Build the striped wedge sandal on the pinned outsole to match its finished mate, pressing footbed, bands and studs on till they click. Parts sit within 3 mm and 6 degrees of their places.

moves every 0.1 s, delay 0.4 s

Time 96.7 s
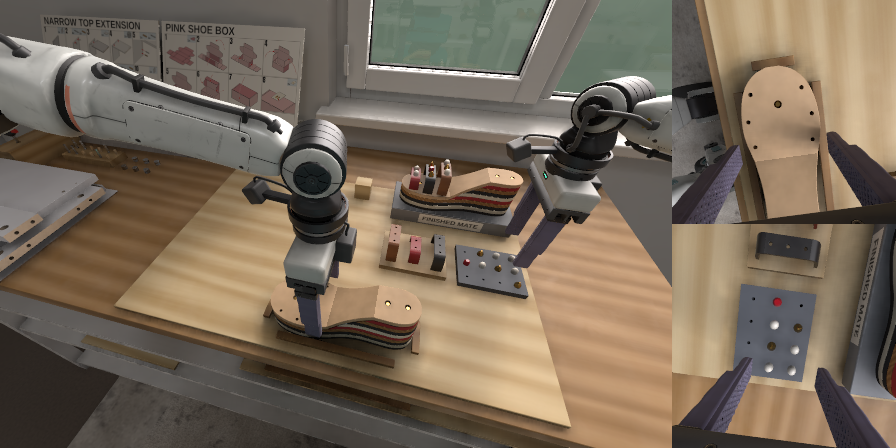C545 R587602336500600500525500597073e613529266 L496603308500600500524500597098e423515306

L500500500500500500460
L500500500500500500460
L500500500500500500465
hold
hold
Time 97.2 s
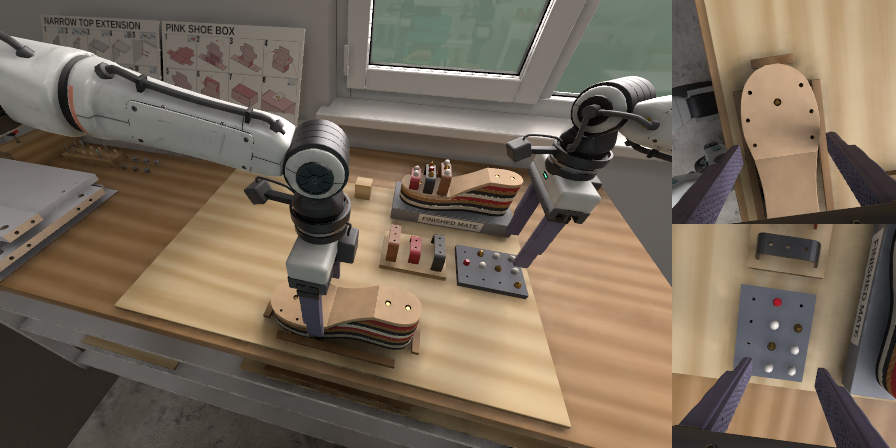C544 R587602336500600500525500597073e613529266 L496603308500600500524500597086e424516306

hold
hold
hold
L500502500
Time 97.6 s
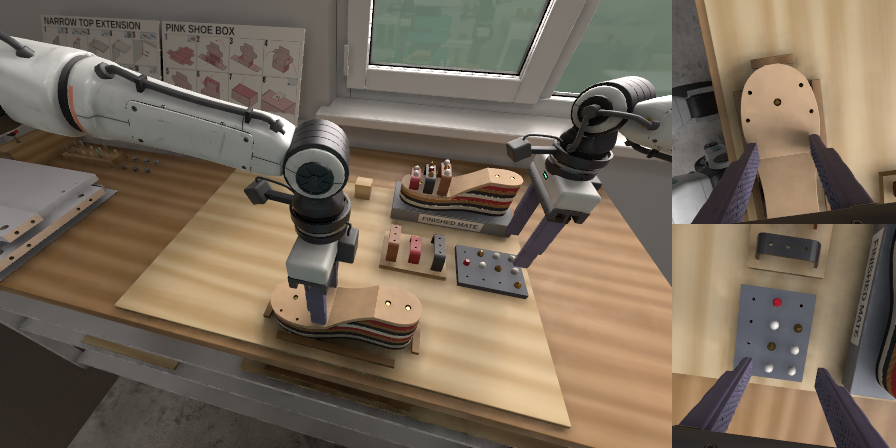C544 R587602336500600500525500597073e613529266 L496603308500600500524500597052e424516306

L500505500
L499509500
L499511500
L500512500
L500518500e504505502
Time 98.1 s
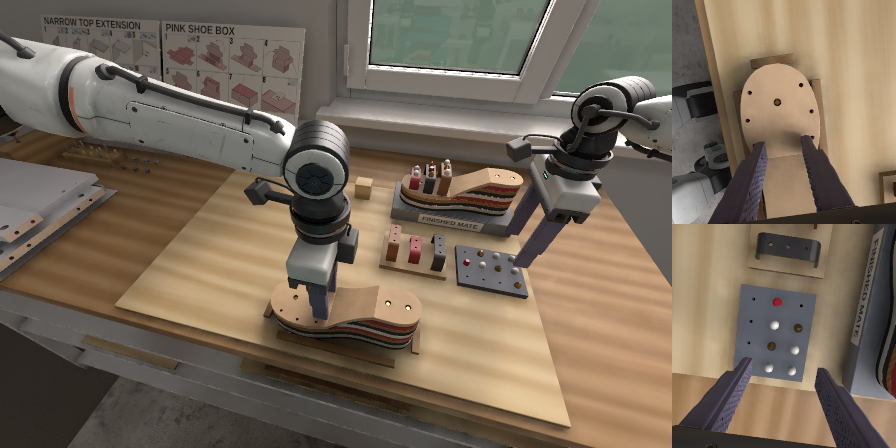C544 R587602336500600500525500597073e613529266 L496604308500600500524500597040e424516306

L500520500
hold
hold
hold
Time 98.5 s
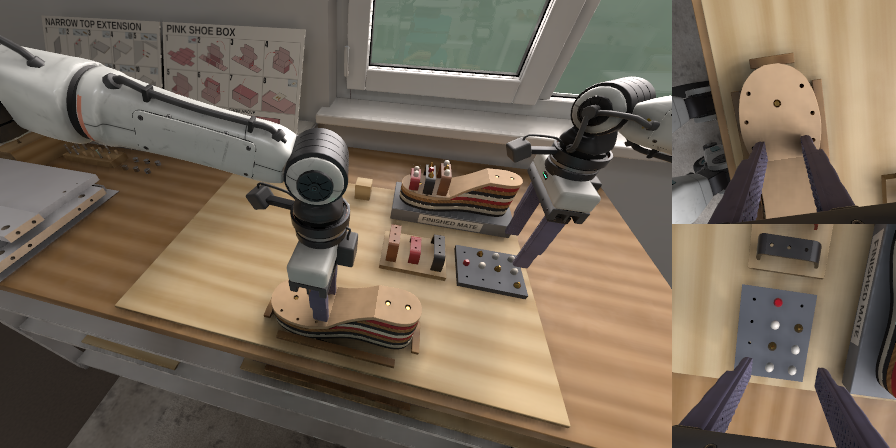C544 R587601336500600500525500597073e614529267 L496606309500600500524500597040e424517307

hold
R490499504 L499510500
R478498506 L500502500
R466498507 L500494500
R458498508 L497487500
R459499507 L485485503
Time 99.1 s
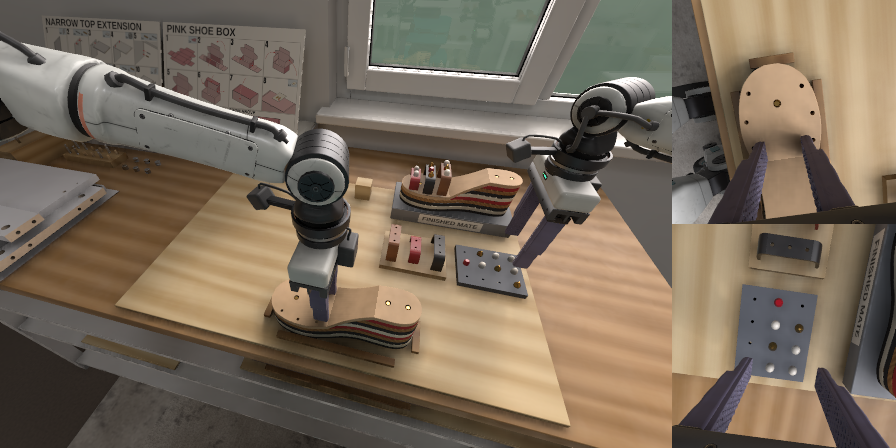C544 R587601336500600500525500597073e614529267 L496606309500600500524500597040e425516307

R464501507 L470487506
R466501507 L458488508e458495484
R464501507 L452487509e454496479
R459503507 L450487509e454500476
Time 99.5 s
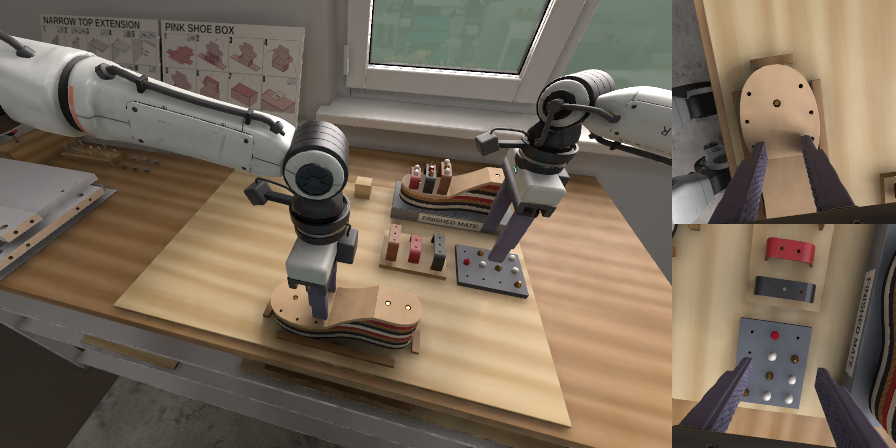C545 R573600338500600500525500597073e607528272 L496603308500600500524500597040e423515306

R458505508 L450488509e456504474
R466507506 L450488510e459506472
R478508504 L449489510e462507470
R490506502501500500500 L450488510
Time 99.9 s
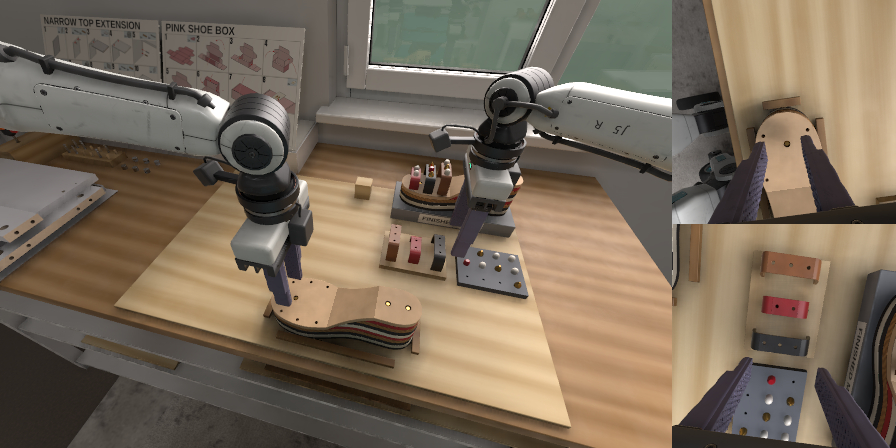C544 R558601341500600499525501597073e597529278 L479597312500600500524500597040e407513299

L450488509
L450489509
L450489510
L450489510
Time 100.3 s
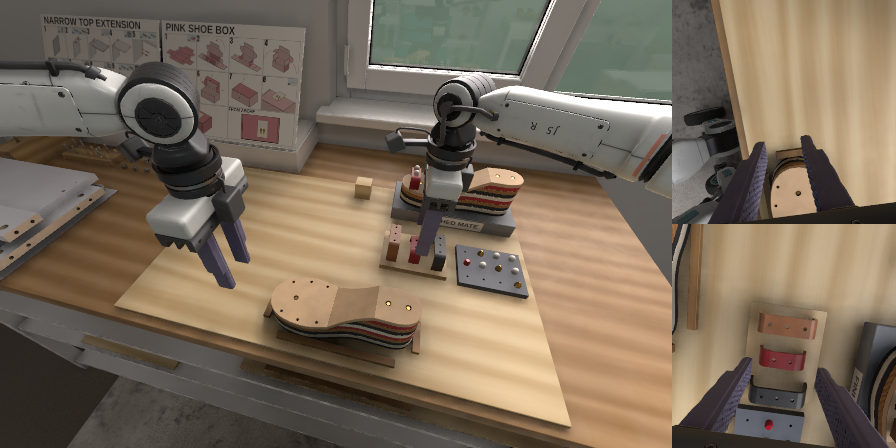C544 R543603344500600499525501597073e587530283 L457592316501600500524500597040e388516286

L452490510
L462493508
L473496505
L486498503
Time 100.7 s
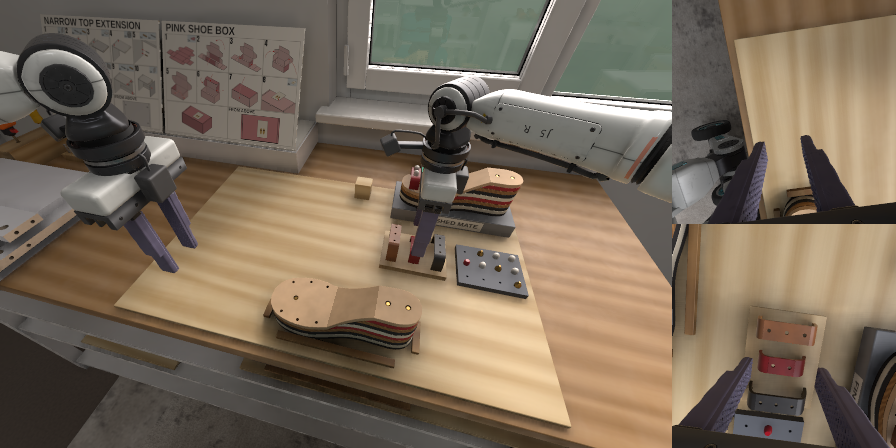C544 R542604344500600500525500597073e586530284 L438588319501600500524500597040e376522273

hold
hold
hold
hold
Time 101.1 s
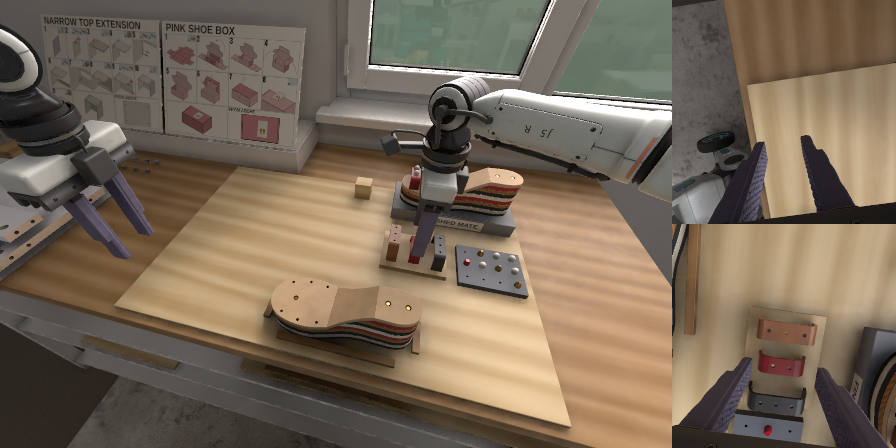C544 R542604344500600500525500597073e586530283 L420584323501600500524500597040e371526265

hold
R499508499
R497515497500499500500
R498520497
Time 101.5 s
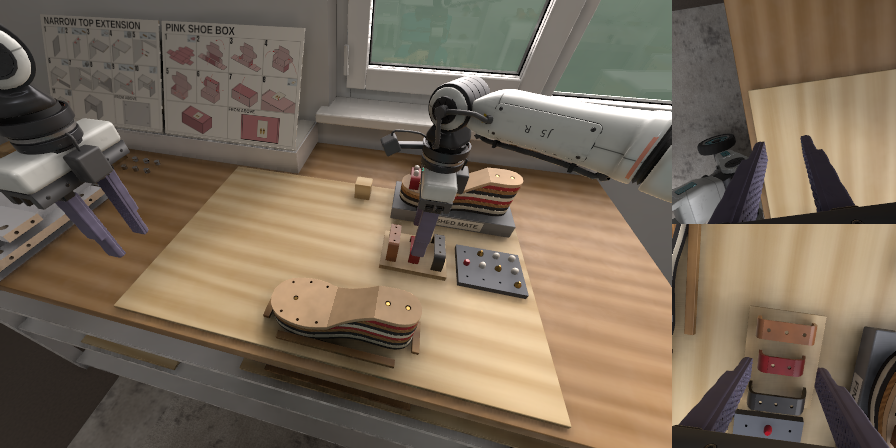C544 R542604344500600500525500597073e586530283 L418584323500600500524500597040e371526265

R499519499
R500512500
hold
hold
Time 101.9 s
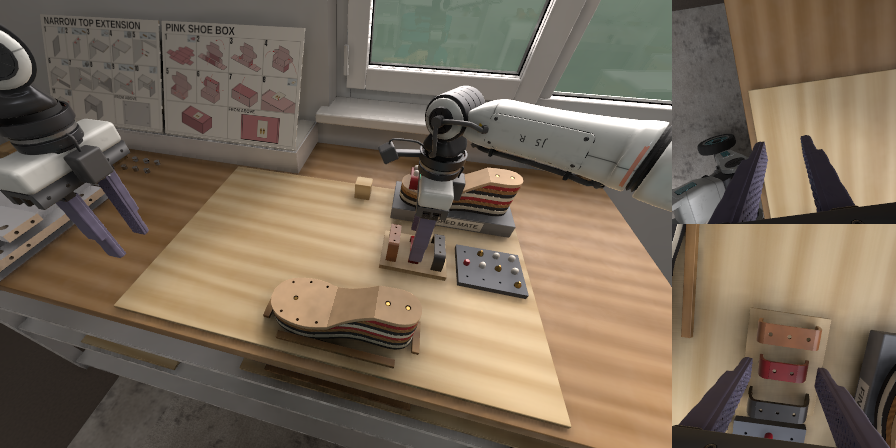C544 R542608343500600500524500597073e586532284 L418584323500600500524500597040e371526265

R500500500500500500460
R500500500500500500460
R500500500500500500460
hold
hold
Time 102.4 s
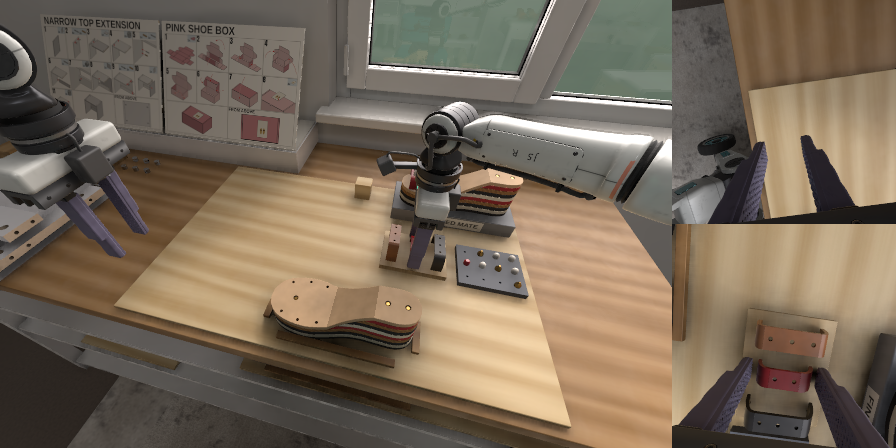C544 R542612343500600500524500597073e586535284 L418584323500600500524500597040e371526265

R500500500500500500490
R500499500500500500490
R500494500500500500490
R499487500
R497476499
R493468496
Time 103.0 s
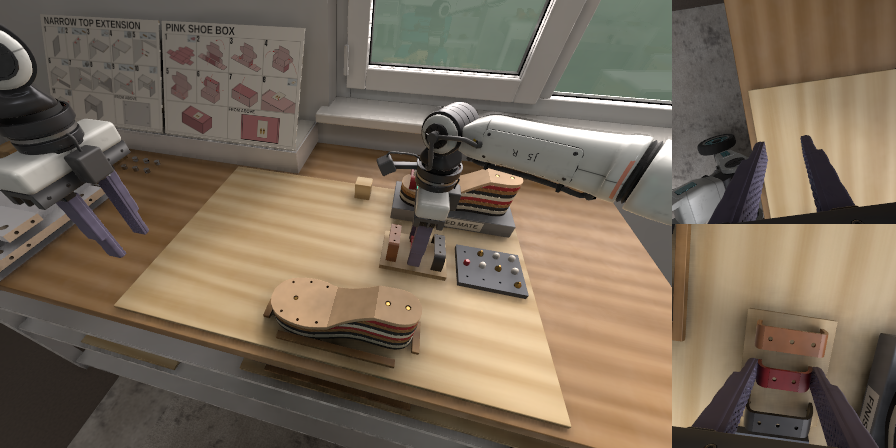C544 R542612343500600500524500597060e586535284 L418584323500600500524500597040e371526265

R482466491
R470469485
R461479481
R457489479
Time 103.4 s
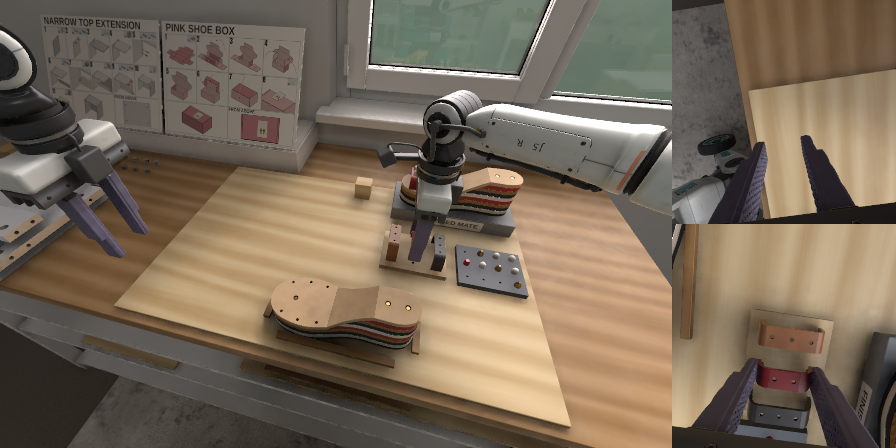C545 R541607343500600500524500597060e586532284 L418584323500600500524500597040e371526265

R455498478
R455503477
R455507477e475498505
R455508478
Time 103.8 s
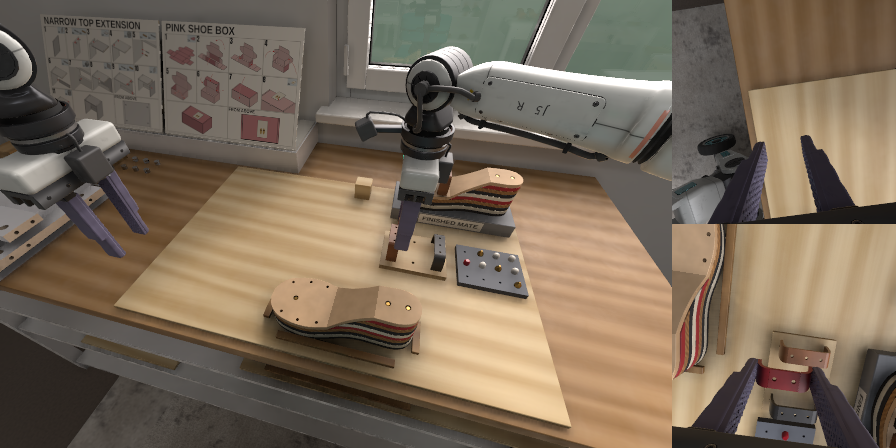C544 R530594337501600500524499597060e583525284 L418584323500600500524500597040e371526265

R455509478500500501500
R455509478
R456509478
R458509480
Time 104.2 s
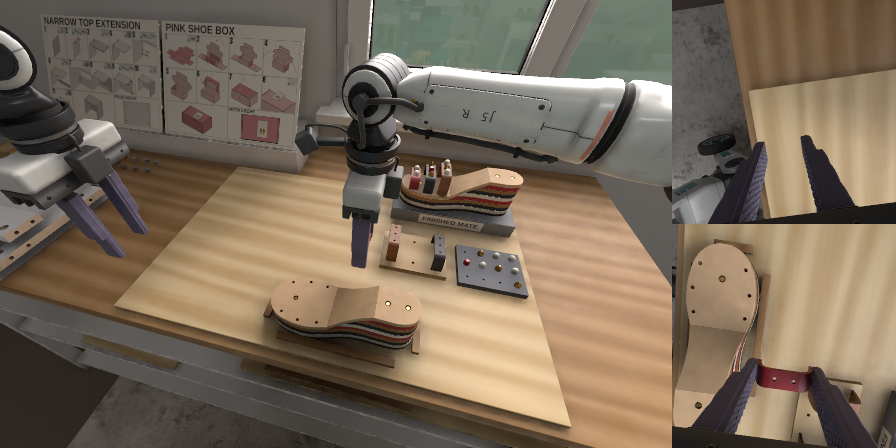C544 R512594329501600500524500597060e573524286 L418584323500600500524500597040e371526265

R467509484
R477507489
R489504495
R497501498
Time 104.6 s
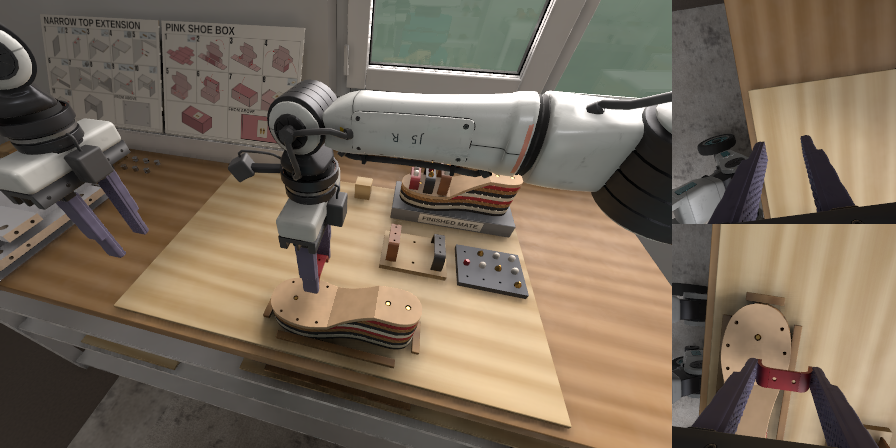C544 R491598318500600500524500597060e559525288 L418584323500600500524500597040e371526265

hold
hold
hold
hold
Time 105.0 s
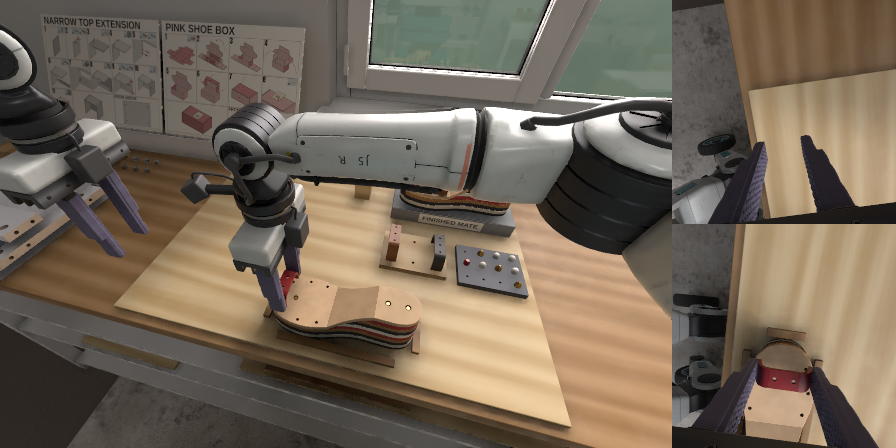C544 R480601313500600500524500597060e550527287 L418584323500600500524500597040e371526265

hold
R500503500
R499505500
R499506500
R500505500
R500504500
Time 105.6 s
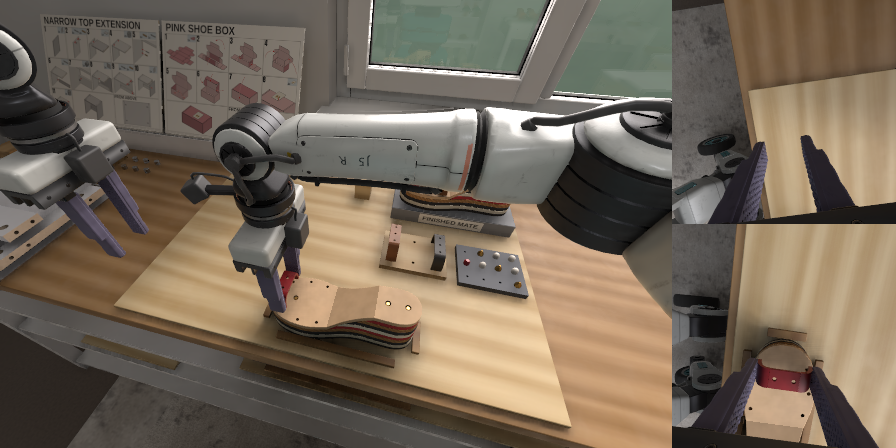C544 R480601312500600500524500597060e551527288 L418584323500600500524500597040e371526265

hold
R500500500
hold
hold
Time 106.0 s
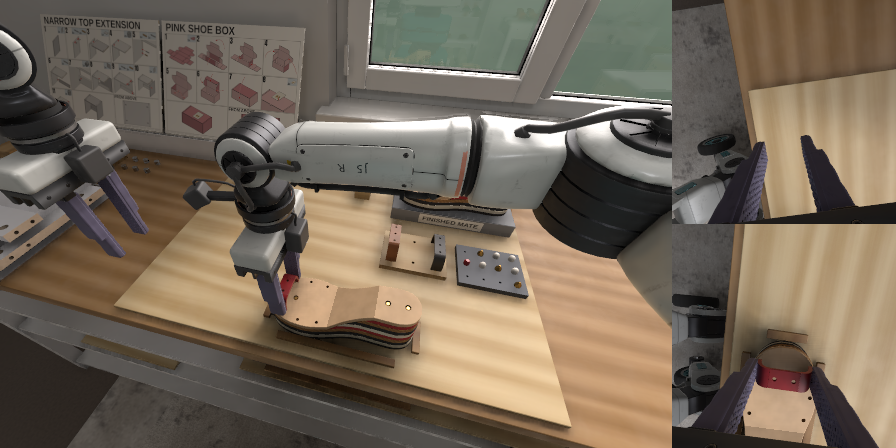C544 R480604312500600500524500597060e550528288 L418584323500600500524500597040e371526265

hold
R500508500
R500516500
R500515500
L499502501
hold
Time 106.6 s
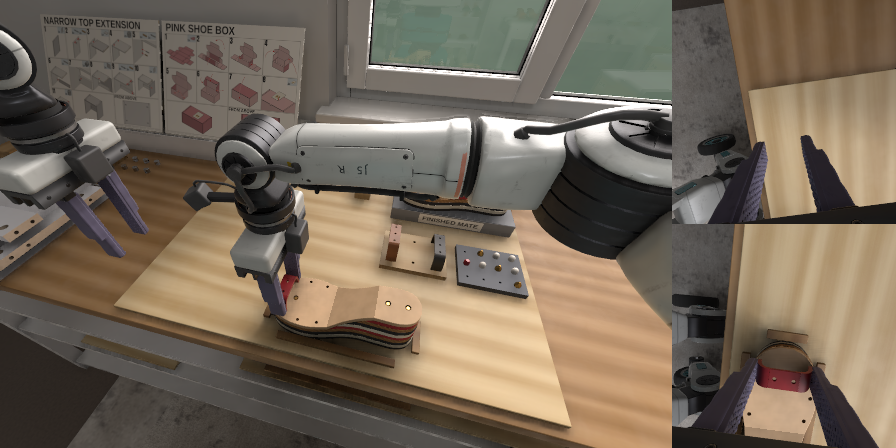C544 R480604312500600500524500597060e550528288 L418584323500600500524500597040e371526265

hold
R500508500
R500502500500500500510
R500501500
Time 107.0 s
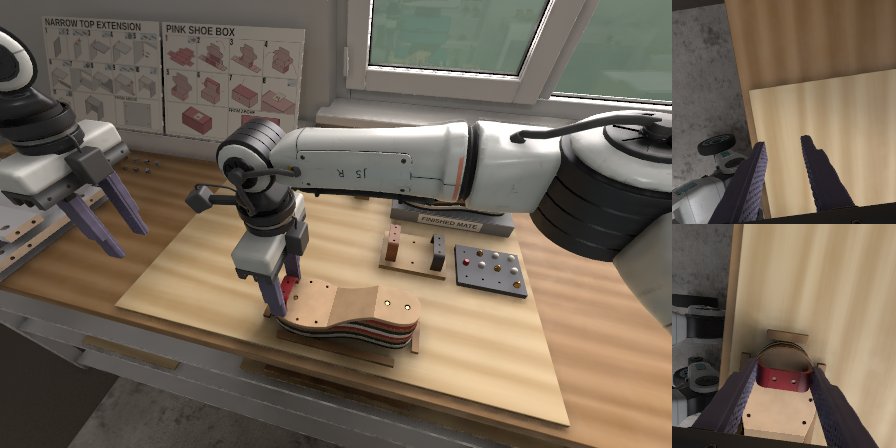C544 R480605313500600500524500597060e550529288 L417584323500600500524500597040e371527266

hold
hold
hold
hold
R500498500
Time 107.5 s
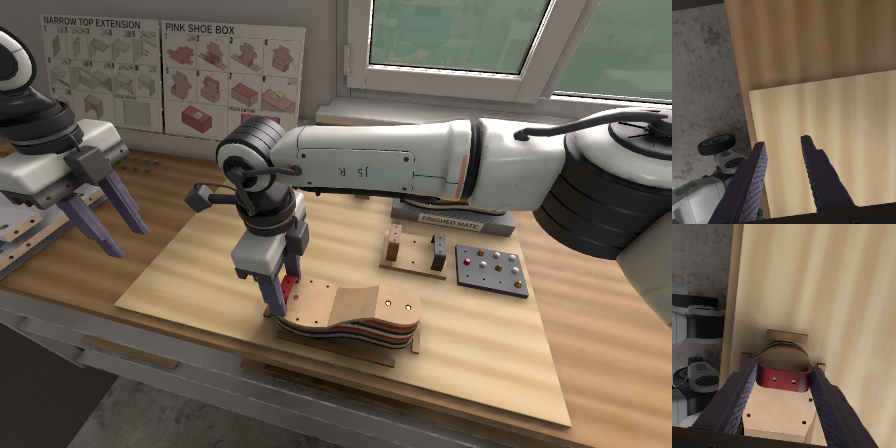C545 R480605312500600500524500597060e551528288 L417584323500600500524500597040e371526265

R500487500
R502475501
R513474505
R527480510500500500504
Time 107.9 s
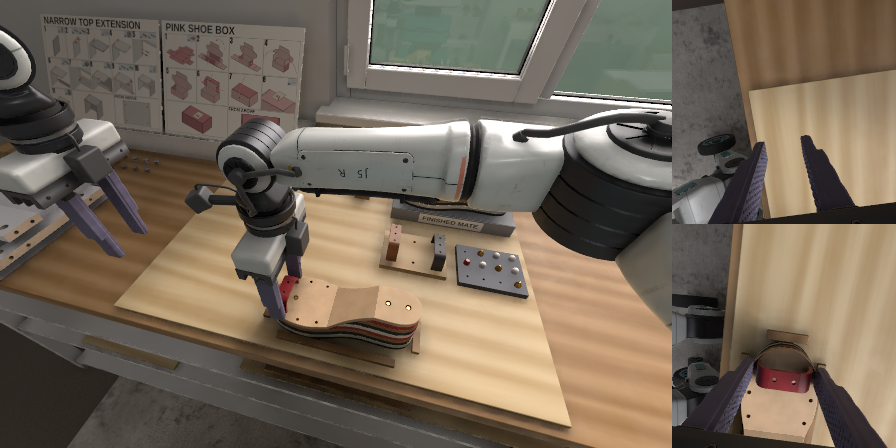C544 R480605312500600500524500597070e551529288 L417584323500600500524500597040e371526265

R540487515
R548494518499500500507
R551498520
R551501519
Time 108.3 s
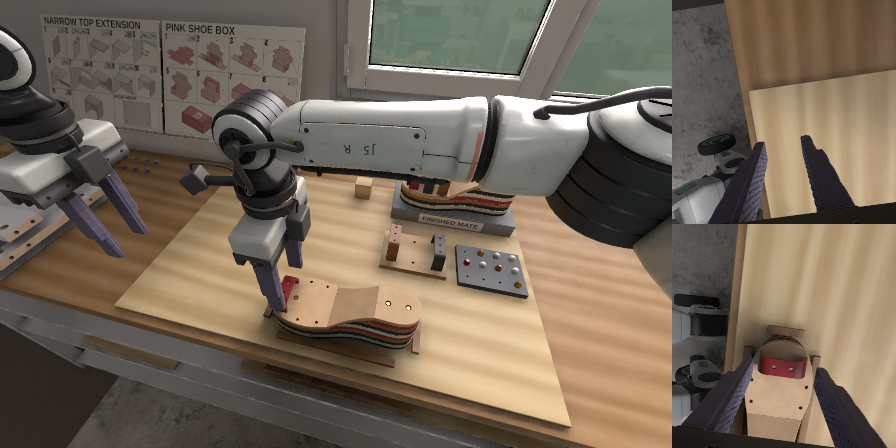C544 R481598313500600500524500597070e553524287 L417584323500600500524500597040e371526265

R545502517
R539503515500500499505
R538504515
R542504516500500500503
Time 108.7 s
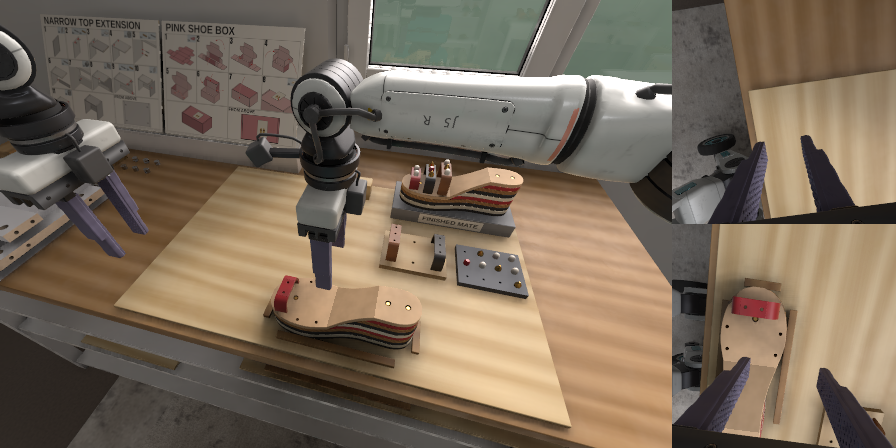C544 R502593321499600500524500597077e569523287 L417584323500600500524500597040e371526265

R547505518500500500500
R550506520500500499503
R550508520
R548510518
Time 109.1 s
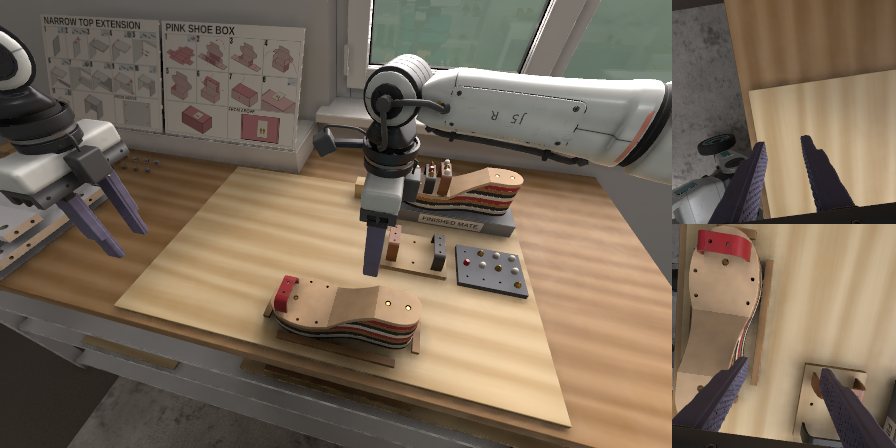C544 R520594328500600500524500597082e581524284 L417584323500600500524500597040e371526265

R537512514
R524513510
R511508505
R504503501
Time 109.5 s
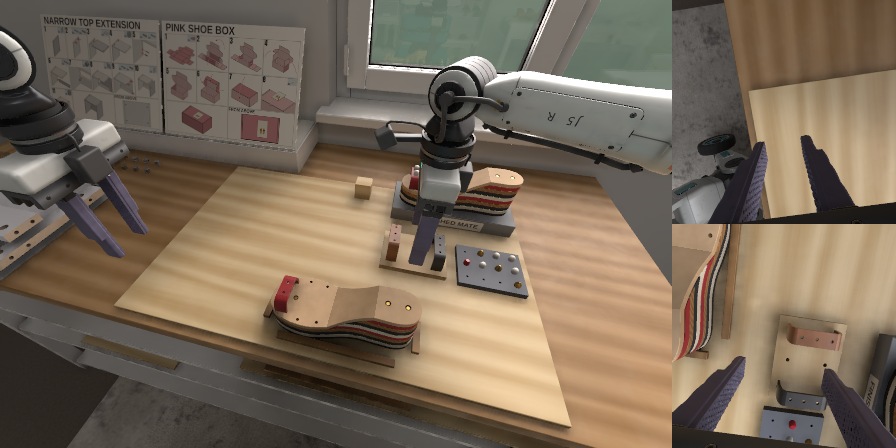C544 R541597336500600500524500597088e592527281 L417584323500600500524500597040e371526265

hold
hold
R500507500
R500515500
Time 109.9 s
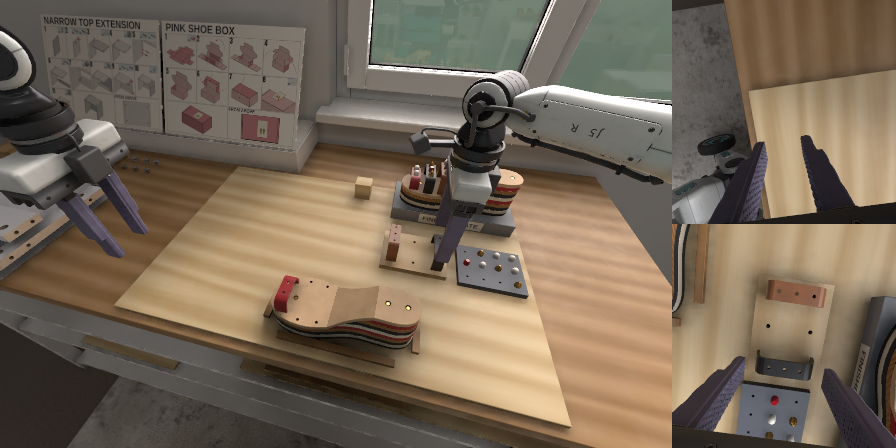C544 R552601341500600500524500597088e595530279 L417584323500600500524500597040e371526265

R500519500
R499518500
R499516499
R500512500
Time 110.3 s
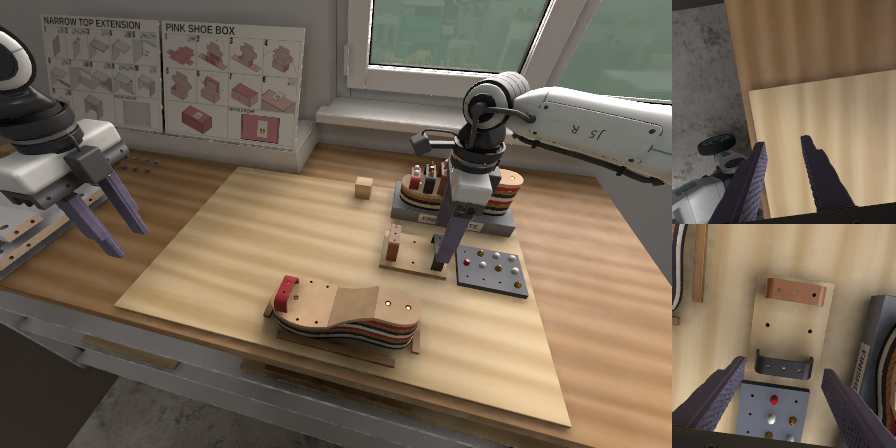C544 R553603341500600500524500597088e596530279 L417584323500600500524500597040e371526265

R500507500
hold
R500500500
R500500500500500501460
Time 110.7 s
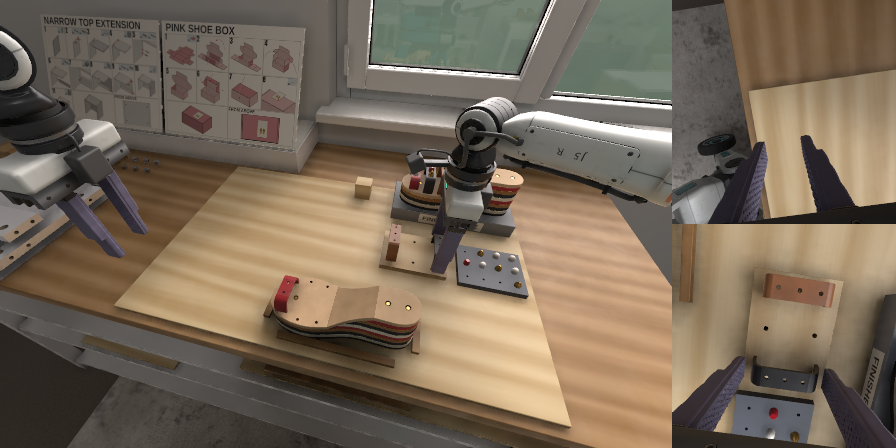C544 R553610340500600500524500597088e595534280 L417584323500600500524500597040e371526265

R500500500500500501460
R500500500500500500460
R500500500500500500460
R500500500500500500490
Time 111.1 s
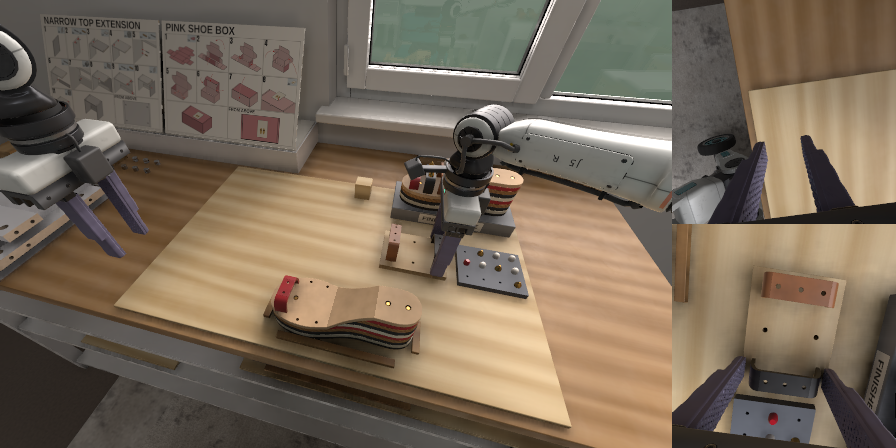C544 R553612340500600500524500597088e595535280 L417584323500600500524500597040e371526265

R500500500500500500490
R500499500500500500490
R500494500
R499487500
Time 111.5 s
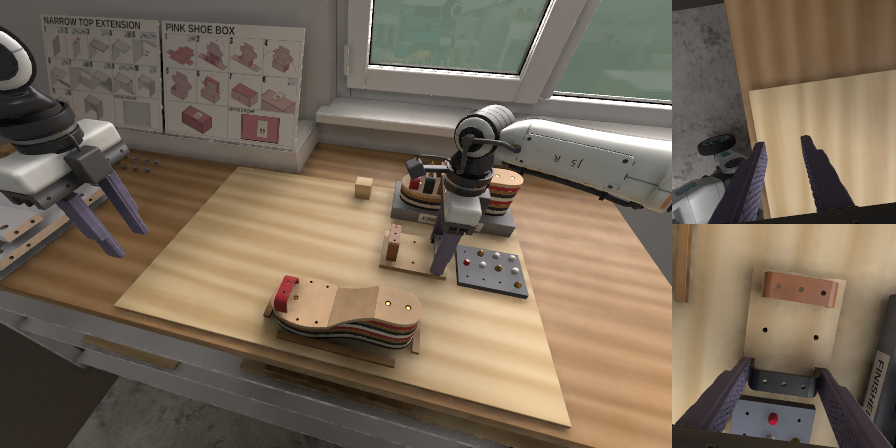C544 R553612340500600500524500597076e596535280 L417584323500600500524500597040e371526265

R496477498e499484500
R491469496e498481500
R479467490
R467471485
R460478482
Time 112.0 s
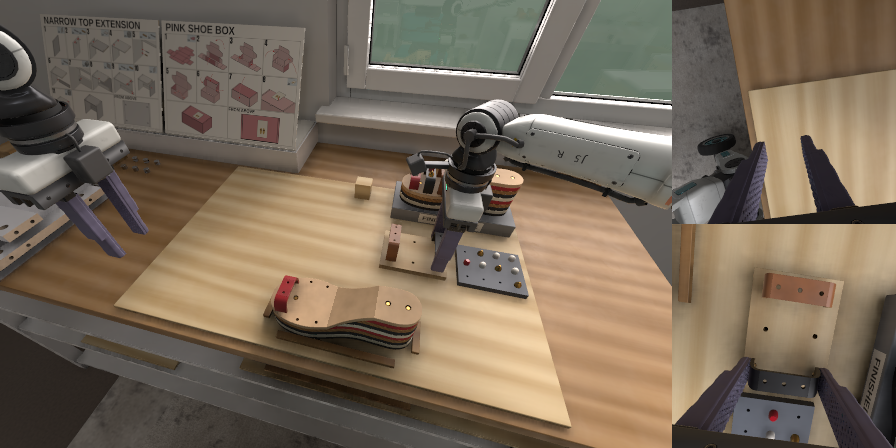C544 R552610340500600500524500597076e596534279 L417584323500600500524500597040e371526265

R456485480
R456491480
R457494480
R463497483
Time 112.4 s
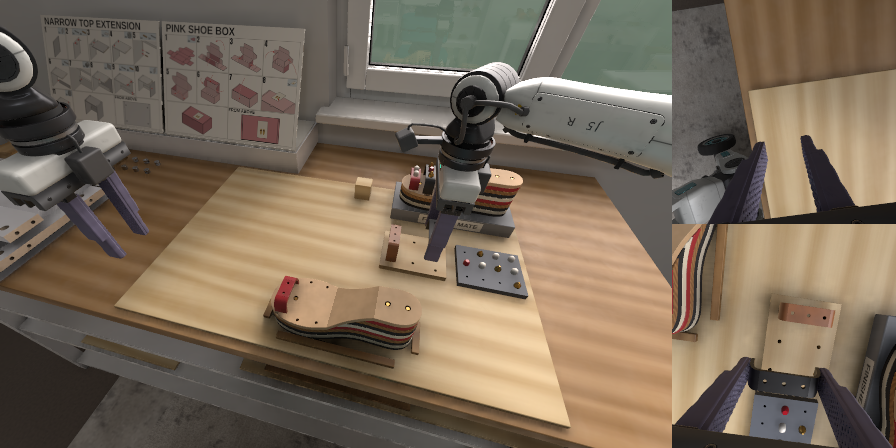C544 R544597336500600500524500597076e594526280 L417584323500600500524500597040e371527265

R469499486
R466500485
R460501482
R456502480
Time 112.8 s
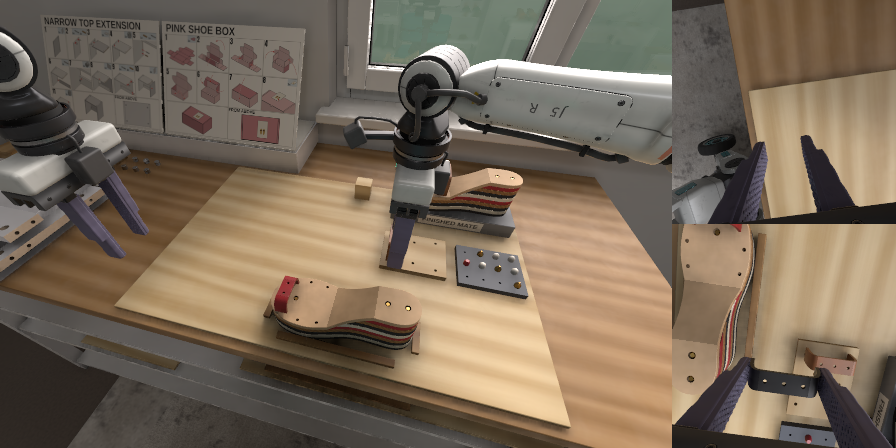C544 R525592328500600500524500597076e585523283 L417584323500600500524500597040e371526265

R455505479
R457511480
R461517483
R473520488
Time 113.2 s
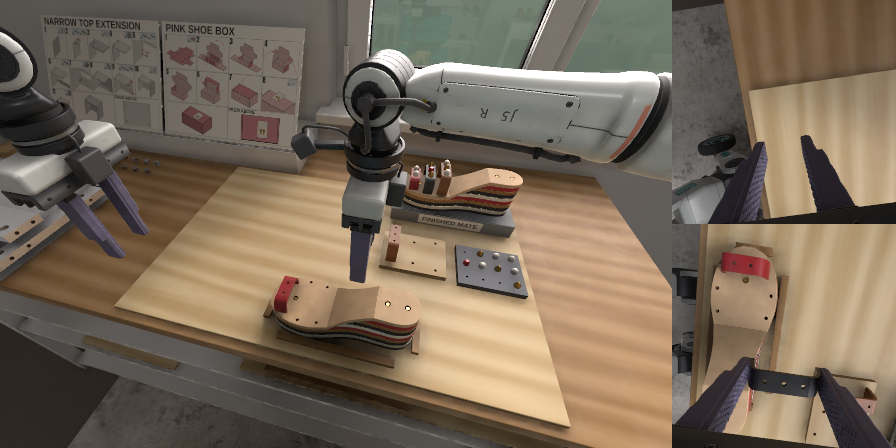C544 R512592322500600500524500597076e576522286 L417584323500600500524500597040e371526265

R486519493
R495512498
hold
hold
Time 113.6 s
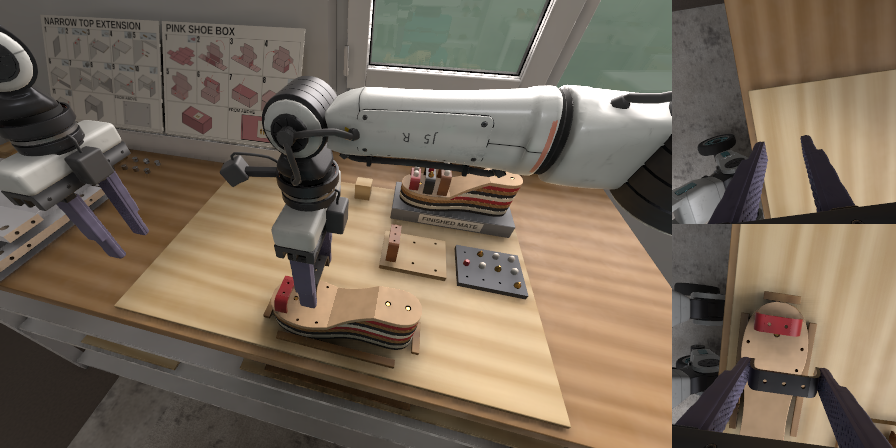C544 R491596312500600500524500597076e562524288 L417584323500600500524500597040e371526265

hold
hold
hold
hold
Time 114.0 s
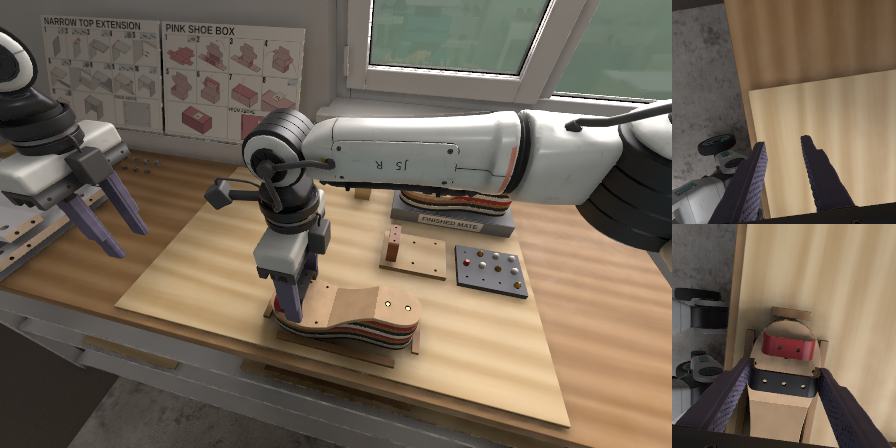C544 R487602310500600500524500597076e559527288 L417584323500600500524500597040e371527265

R500502500
R501505501
R501506500
R500506500
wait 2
R500500500
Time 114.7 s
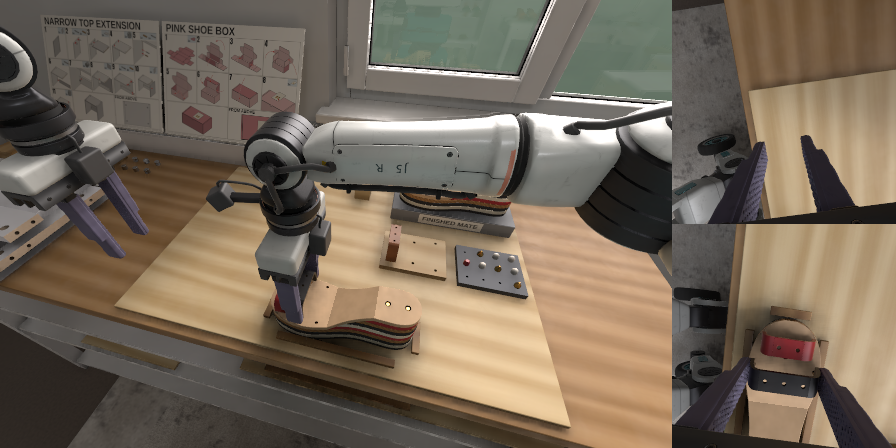C544 R488603311500600500524500597076e559527288 L417584323500600500524500597040e371527265

hold
R500502500
R500509500
R500515500
R500515500
R500515500
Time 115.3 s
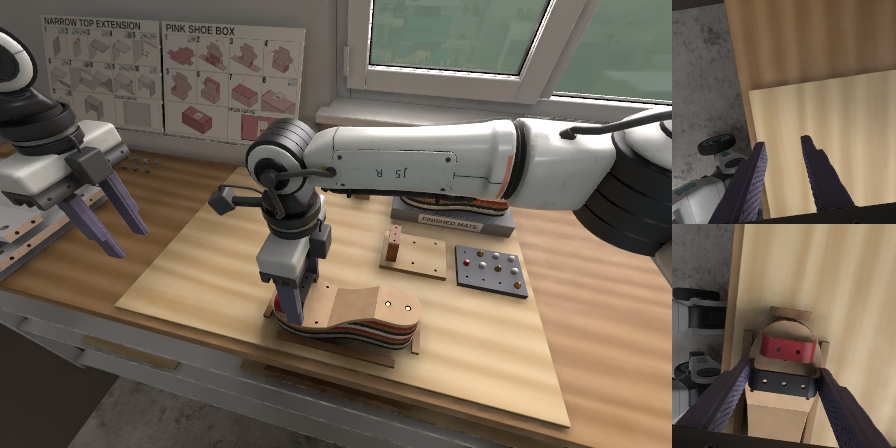C544 R487604311500600500524500597076e559528288 L417584323500600500524500597040e371527265

hold
hold
R500508500
R500502500500500500510
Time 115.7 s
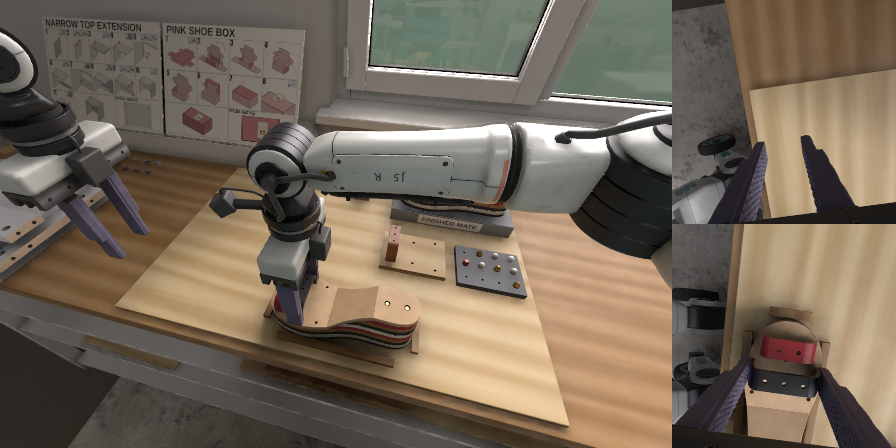C544 R487605311500600500524500597076e558529289 L417584323500600500524500597040e371527266

R500501500500500500509
hold
hold
hold
hold
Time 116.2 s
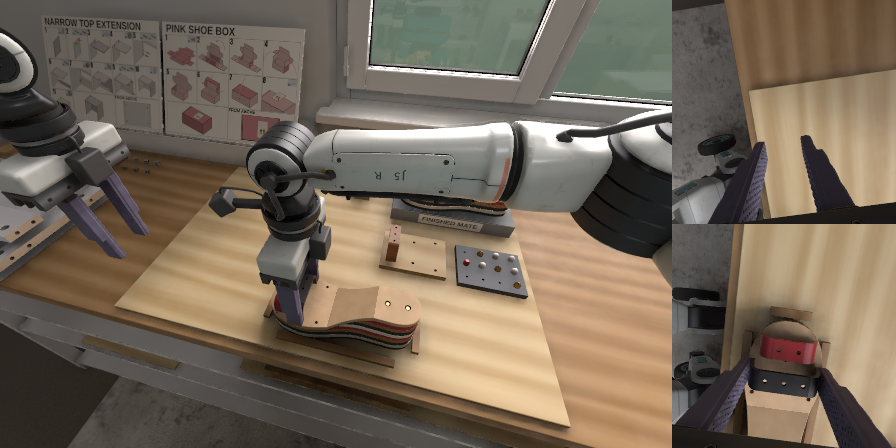C544 R487605311500600500524500597076e559529288 L417584323500600500524500597040e371527265

R500498500
R500492500
R500484500
R500480500
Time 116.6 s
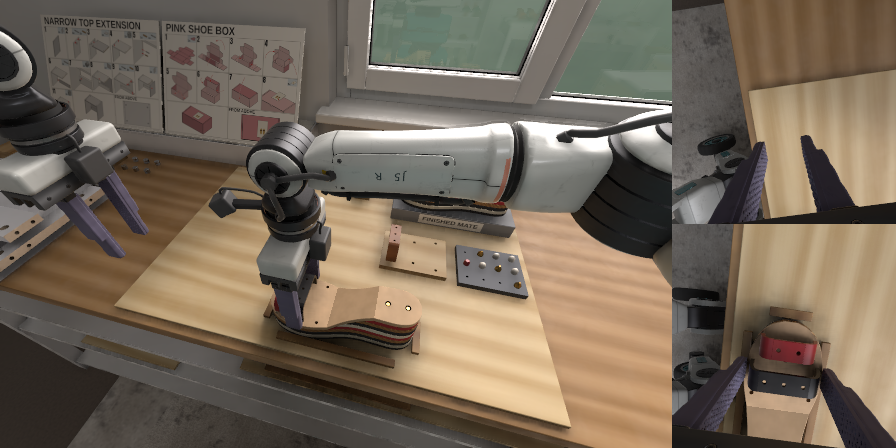C544 R487605310500600500524500597085e559529288 L417584323500600500524500597040e371526265

R502479502
R513484511
R526489521
R536496529
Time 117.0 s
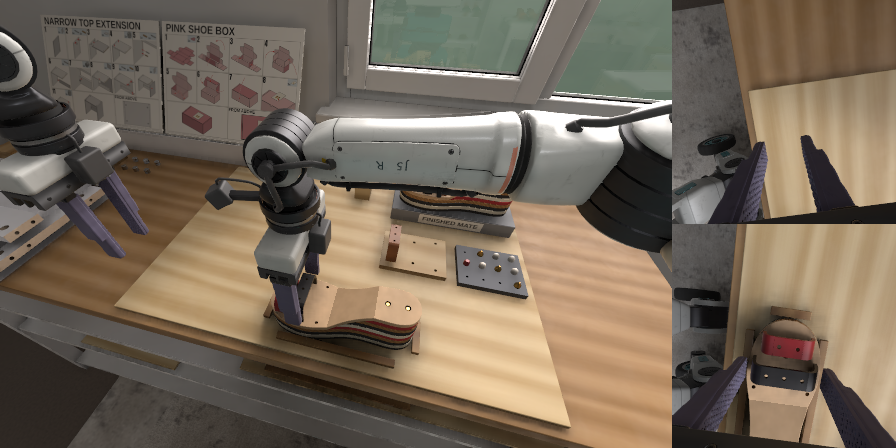C544 R487602310500600500524500597085e559527288 L417584323500600500524500597040e371526265

R540500532
R537502530
R533502527
R533502526
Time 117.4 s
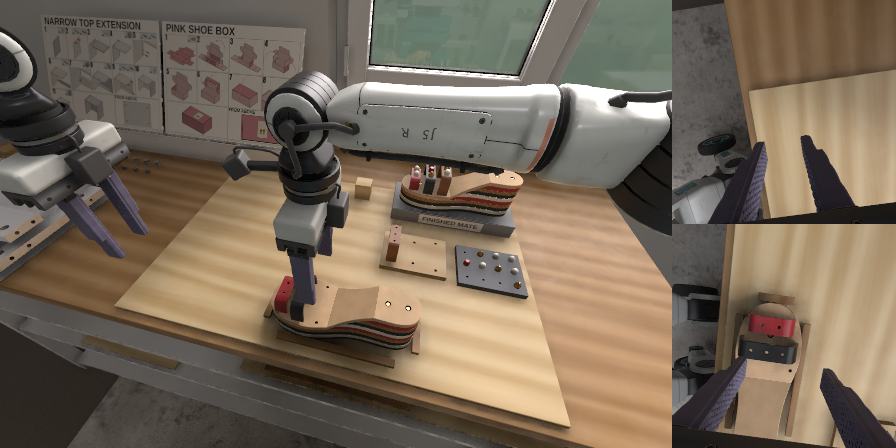C544 R493595315500600500524500597085e563524288 L417584323500600500524500597040e371527265

R535503528
R538505531
R539507532
R532509526
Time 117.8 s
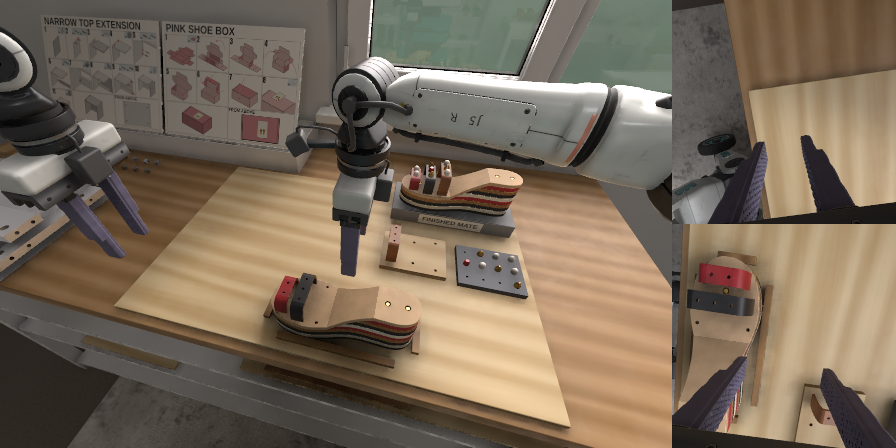C544 R511595329499600500524500597085e572525287 L417584323500600500524500597040e371527265

R522509518
R511506509
hold
R500500500
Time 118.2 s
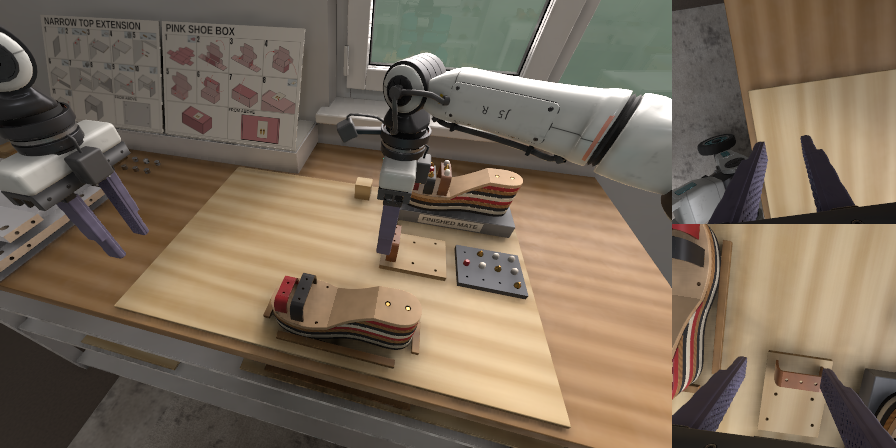C544 R525597341499600499524501597085e576528286 L417584323500600500524500597040e371527265

hold
hold
hold
hold
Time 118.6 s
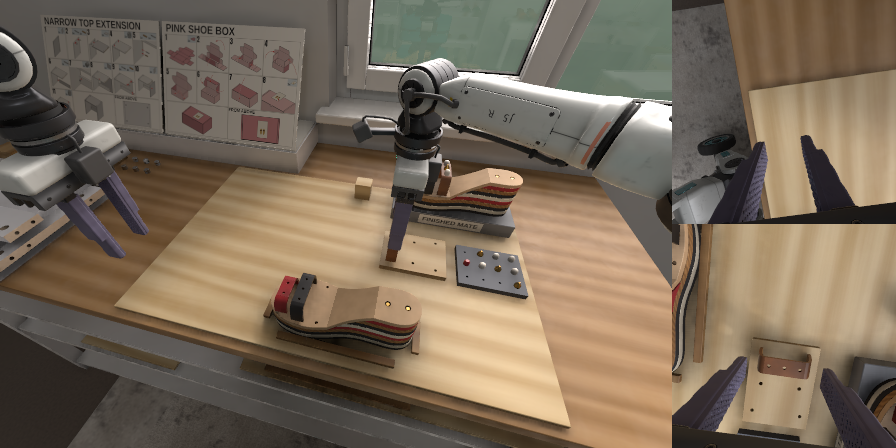C544 R531599346500600500524500597085e577530286 L417584323500600500524500597040e371527265

R499500500
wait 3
R499507500
R499516500
R500522500
R500523500
R500521500
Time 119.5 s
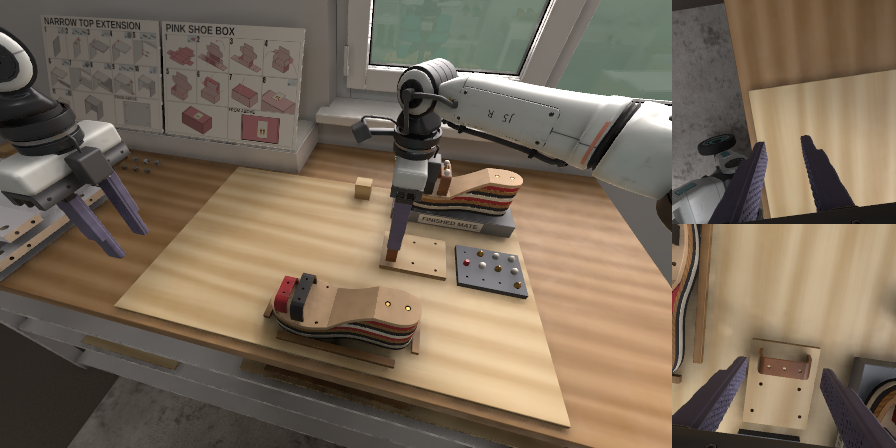C544 R531599346500600500524500597085e577529286 L417584323500600500524500597040e371527265

R500518500
R500510500
hold
hold
